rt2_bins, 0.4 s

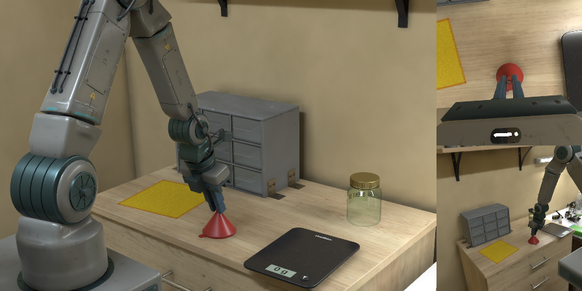R 511 56 67, 34 0 -94, 0 -100 0, 12. Camera -473 -869 656, 70 65 -31, 67 -74 -4

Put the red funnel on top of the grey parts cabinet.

0 146 135 183 130 128 128 236
